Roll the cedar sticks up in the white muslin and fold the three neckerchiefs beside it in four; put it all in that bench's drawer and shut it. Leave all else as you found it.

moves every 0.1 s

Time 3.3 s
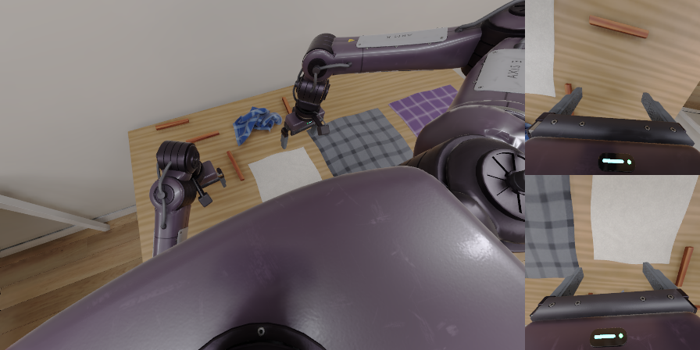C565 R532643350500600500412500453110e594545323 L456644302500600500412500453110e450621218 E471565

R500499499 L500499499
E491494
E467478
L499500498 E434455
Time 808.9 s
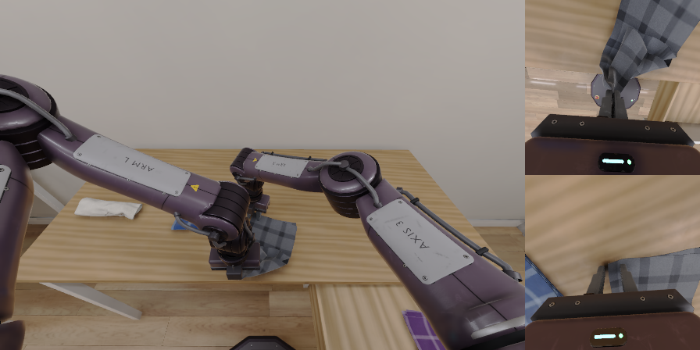C545 R493664354500600500594500467027e539562305 L485640296500600500600500500003e423531302 E500545

R501500498500500501496
hold
R500500498500500500500
hold
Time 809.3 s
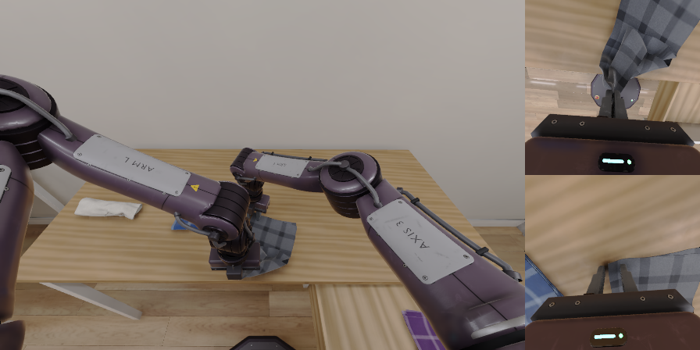C545 R492664354500600500594500467024e539562305 L485640296500600500600500500003e423531302 E500545

hold
hold
R501499499500500500495
hold
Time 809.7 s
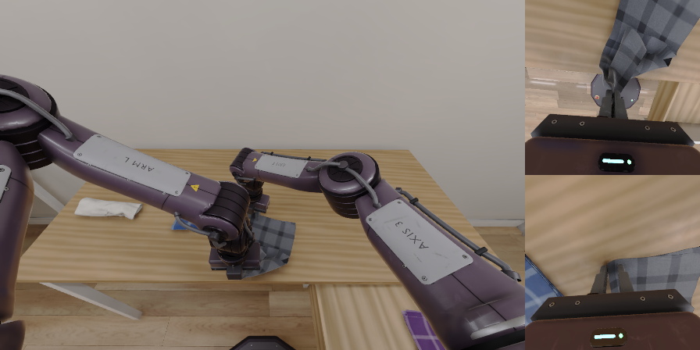C545 R492664355500600500594499467019e538562305 L485640296500600500600500500003e423531302 E500545

R500500499500500501497
hold
hold
R501499498500500500497
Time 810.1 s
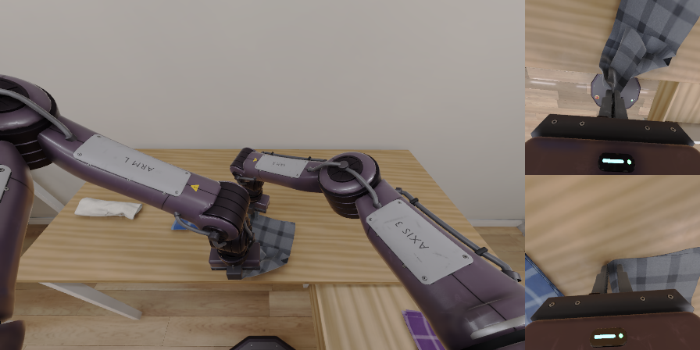C545 R492664355500600500594500467013e539563305 L485640296500600500600500500003e423531302 E500545

hold
R500500499
R500500499501500500496
hold
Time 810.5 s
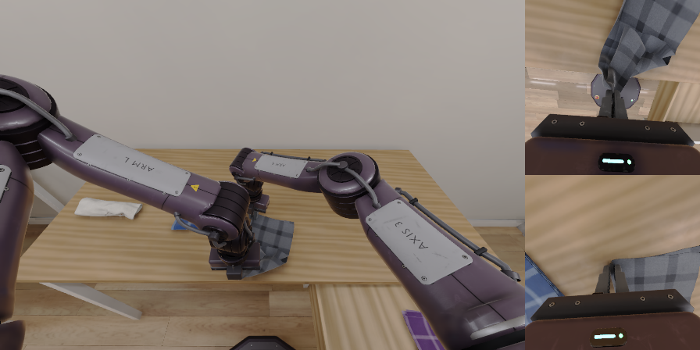C545 R492664355500600500594500467009e538563305 L485640296500600500600500500003e423531302 E500545

hold
hold
R500500498500500500495
hold
hold
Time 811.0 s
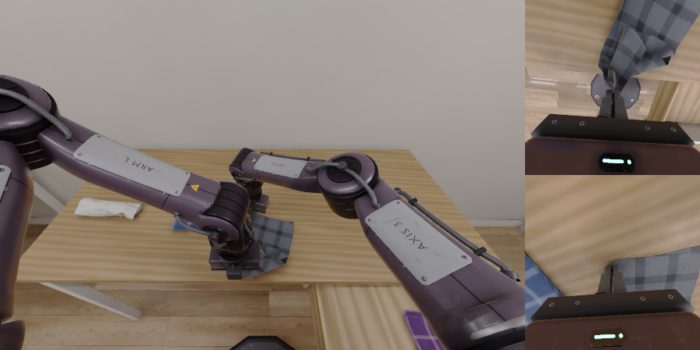C545 R492664355500600500594500467003e538563305 L485640296500600500600500500003e423531302 E500545

hold
hold
R501499499500500500490
hold
hold
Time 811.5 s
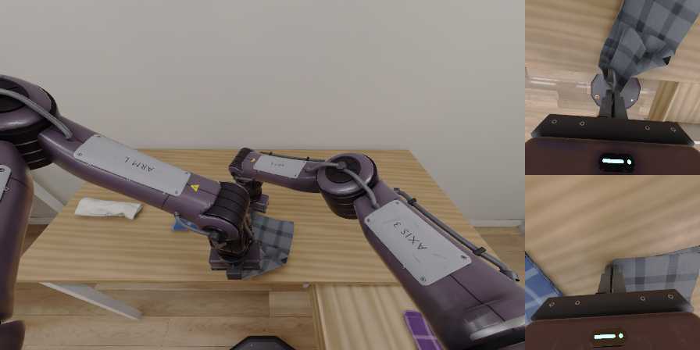C545 R492664355501600500594500467003e538563305 L485640296500600500600500500003e423531302 E500545

R501500498
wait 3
R502493500500499501500 L503497499
R504485501501497501500 L505494499
R506473505503495500500 L510489498
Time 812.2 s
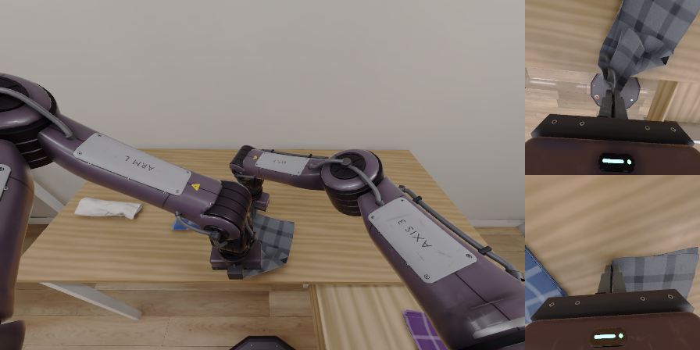C545 R492662355500600501595500468003e540560305 L486639296500600500600500500003e424530302 E500545

R509462507504493499500 L514485498e511490500
R511454508504491499500 L516482498
R513453509504490500500 L519481498
R520457511503491500500 L526480498
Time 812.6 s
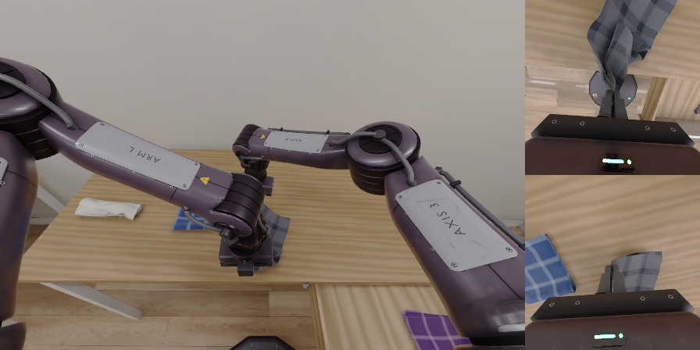C545 R496645359500600507598501480003e548548307 L492633296500600500600500500003e429526302 E500545

R528461512503493500500 L534480500
R536467511503494499500 L539481501
R541471511503495499500 L543481500
R541472511503496499500 L544481500
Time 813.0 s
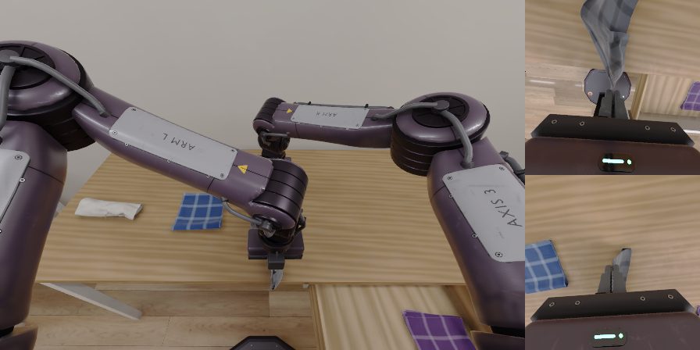C545 R511628365500599512600501491003e561537306 L509623296500600500600500500003e442523302 E500545

R540472511503496499500e525481492 L543481500e537492494
R538474510503496499500 L540482500
R533476509502496500500 L536483500
R524482507501497500500 L526487500
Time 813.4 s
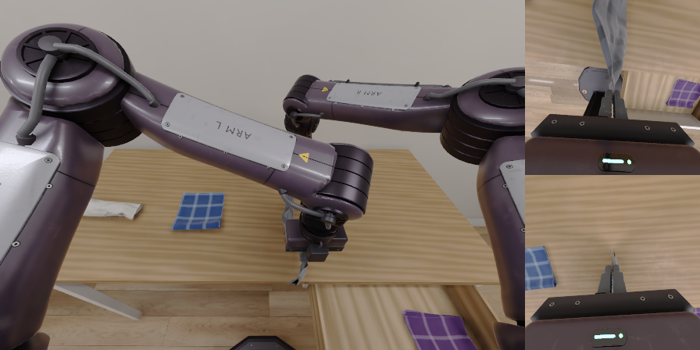C545 R528616370500599516600501498003e573529302 L527615296500600500600500500003e457520299 E500545

R514489504501498499500 L515493500
R505495502 L505497500
hold
L498499499
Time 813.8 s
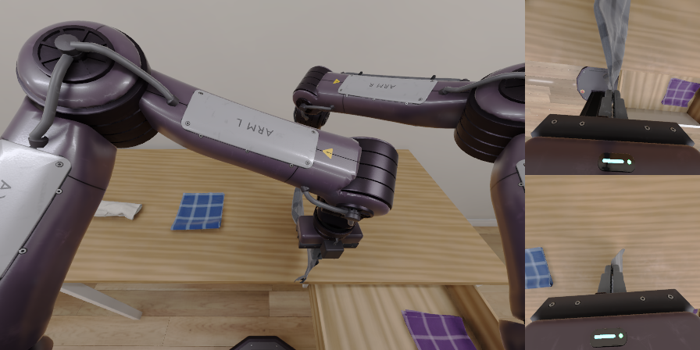C545 R532613372500599517600500499003e574528301 L531614297500600500600500500003e461519298 E500545

hold
R500499498
hold
R499499498
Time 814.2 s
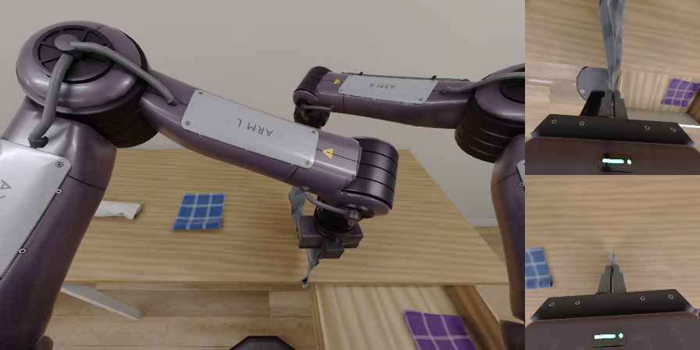C545 R532613372500598517600500499003e574528301 L531614297500600500600500500003e461519298 E500545

R498499498 L497499499
hold
hold
hold
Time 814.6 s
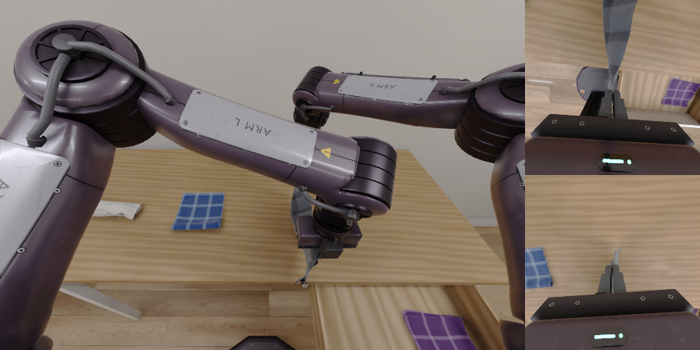C545 R532613371500598517600500499003e575528301 L531613297500600500600500500003e461519298 E500545

hold
hold
hold
hold
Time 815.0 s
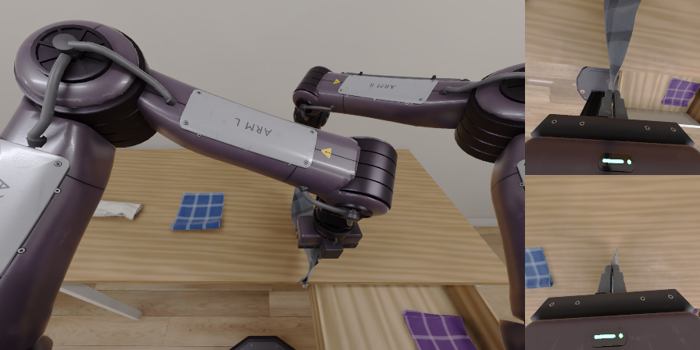C545 R532613371500598517600500499003e575528301 L531613297500600500600500500003e460519298 E500545

hold
hold
hold
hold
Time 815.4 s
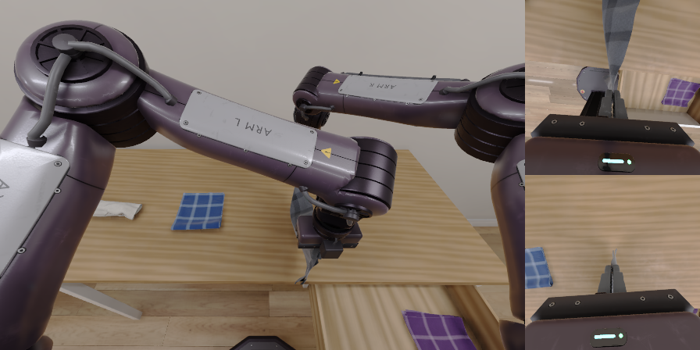C545 R532613371500598517600500499003e575528301 L531613297500600500600500500003e461519298 E500545

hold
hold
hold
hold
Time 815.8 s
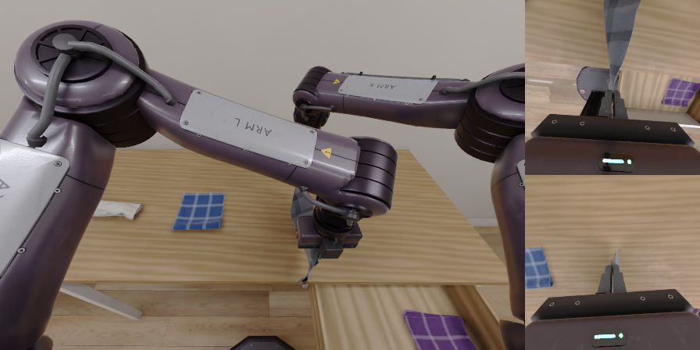C545 R532613371500599517600500499003e575528301 L531613297500600500600500500003e461519298 E500545

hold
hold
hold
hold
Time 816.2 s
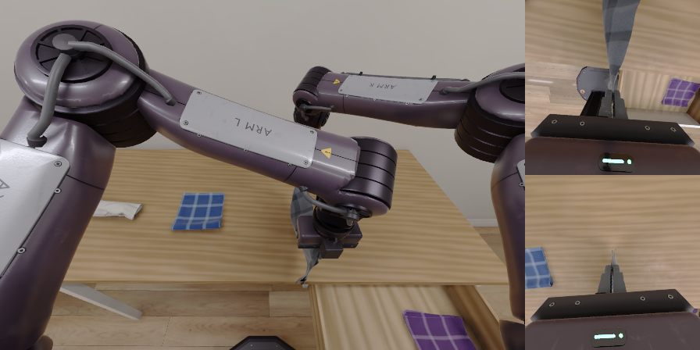C545 R532613371500599517600500499003e575528301 L531613297500600500600500500003e461519298 E500545

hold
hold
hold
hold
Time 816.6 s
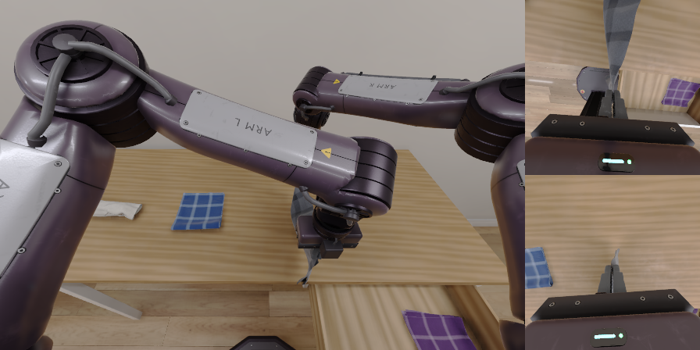C545 R532613371500599517600500499003e575528301 L531613297500600500600500500003e461519298 E500545

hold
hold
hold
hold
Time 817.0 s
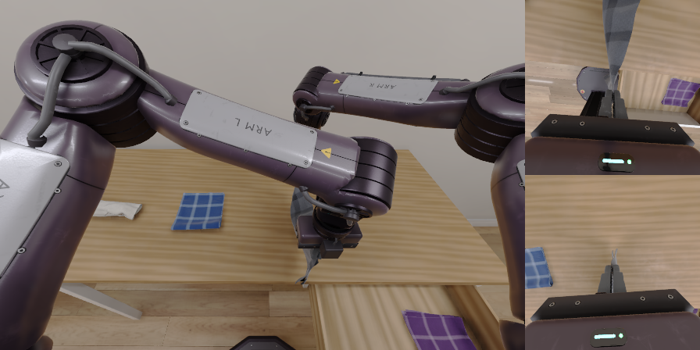C545 R532613371500599517600500499003e575528301 L531613297500600500600500500003e461519298 E500545

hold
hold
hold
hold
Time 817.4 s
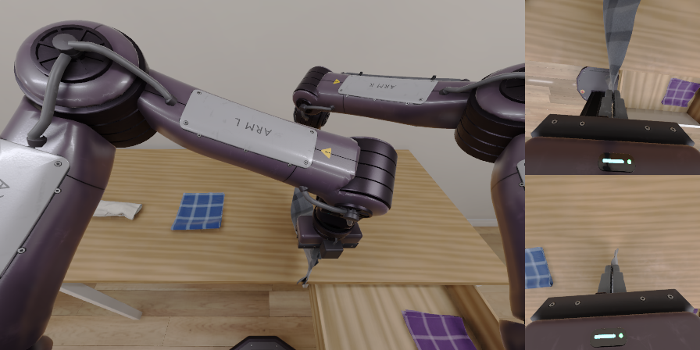C545 R532613371500599517600500499003e575528301 L531613297500600500600500500003e461519298 E500545

R501505500 L501506498
R503512501 L504513498
R505521503 L505521498
R503527504501500500500 L503527498
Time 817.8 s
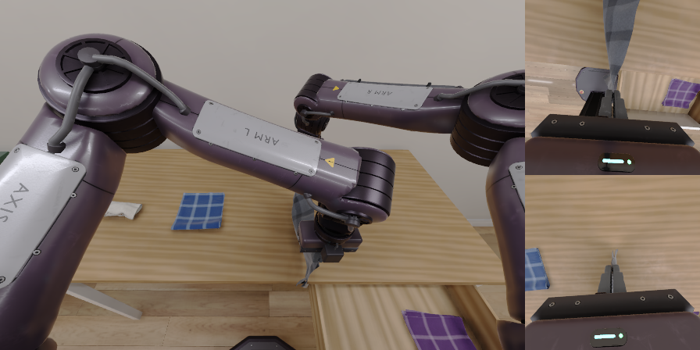C545 R533617372500599517600500499003e575531302 L533618296500600500600500500003e463523299 E500545

R487527502502500500500 L487527498
R470523500503500500500 L470524499
R460523499504500500500 L460524499e473507509
R459526498505500500500 L459526498
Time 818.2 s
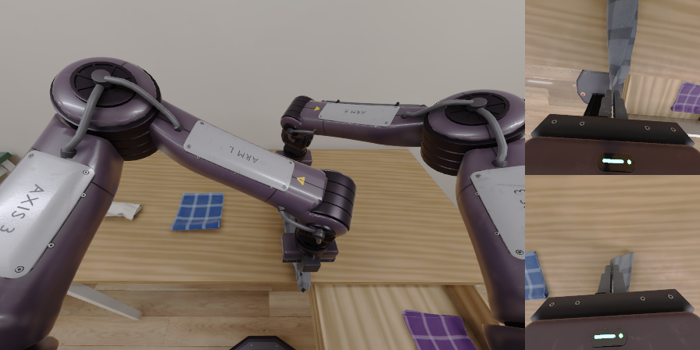C545 R523631373500598521600500499003e568538305 L522631296500600500600500500003e456528303 E500545

R461529498505499500500 L461529498
R463530499504499500500 L463532499
R463531499504500500500 L463532499
R462531499505500500500 L461532499
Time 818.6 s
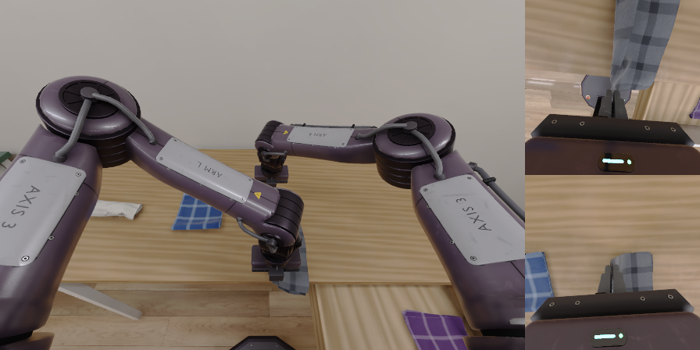C545 R506645374500596526600500500003e555548307 L506645296500600500600500500003e445534306 E500545

R462531498505500500500 L461532499
R462530498504500500500 L462531499e479513501
R465525498504500501500 L465525499e475513500
R469518499505500501500 L469519499e468520499
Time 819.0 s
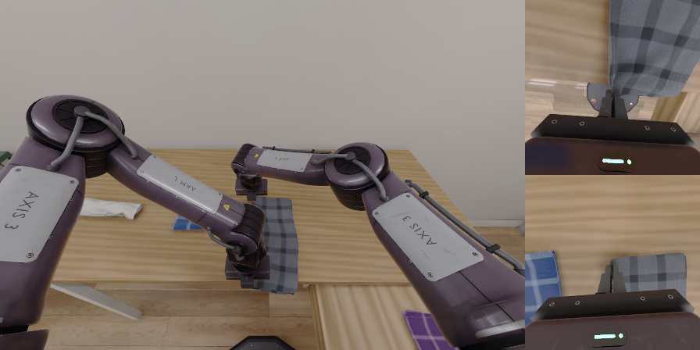C545 R490658374500595532600500499003e539559305 L489659296500600500600500500003e435540307 E500545

R477511499504500500500 L476513498e470522497
R485506498e482518491 L484508498e477518496
R494502498501500500500 L493503499e489511498
L499501500
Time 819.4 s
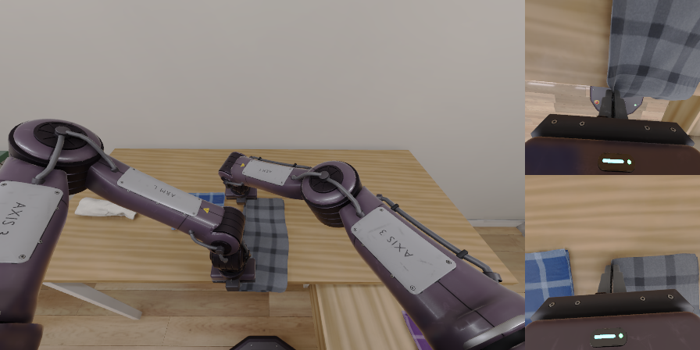C545 R482662374501593536600500499003e531566302 L482663296501600500600499500003e425548306 E500545

hold
hold
hold
hold
